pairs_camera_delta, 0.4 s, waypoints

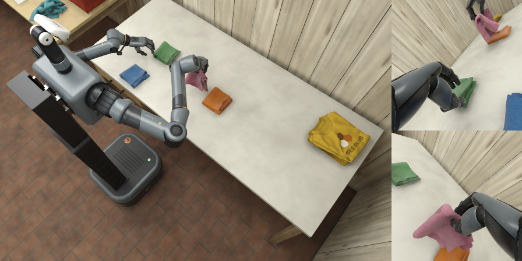R 15 -313 1534, 4 43 90, 45 -82 37, 2, tips 23 43 121, 25 64 126, 6 59 125, -13 53 121. L -283 -468 1731, 40 35 85, -90 30 30, 31, tips 17 -23 123, 26 -70 124, 6 -71 124, -15 -71 121. Base. Camera 2230, -4 -44 -90

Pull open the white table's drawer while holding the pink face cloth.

R: position x=-2 y=+2 z=-2 rotation rx=+0.2 ry=+0.1 rz=-0.2 grip=-2 thumb thumb_x=-1 thumb_y=+27 thumb_z=-14 index index_x=-2 index_y=-24 index_z=-11 middle middle_x=+0 middle_y=-11 middle_z=-6 ring ring_x=+0 ring_y=+0 ring_z=+0 | L: position x=-2 y=+1 z=-2 rotation rx=+0.1 ry=+0.1 rz=-0.1 grip=-1 thumb thumb_x=+0 thumb_y=-1 thumb_z=+0 index index_x=+0 index_y=+0 index_z=+0 middle middle_x=+0 middle_y=-2 middle_z=+0 ring ring_x=+0 ring_y=-1 ring_z=+0 | base forward=-79 left=+0 turn_left=+0.0
